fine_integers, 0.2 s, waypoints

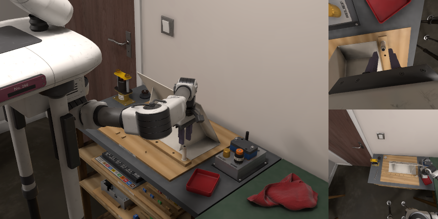R 607 -191 125, 0 0 -100, -100 -1 0, 30. Base. Camera -409 -1055 1018, 63 60 -50, 69 -72 0
60662,-19072,12467,22326,-22080,-57,2965,0,0,0

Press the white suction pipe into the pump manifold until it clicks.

60639,-19068,12406,22338,-22080,-50,2965,-4,0,-2
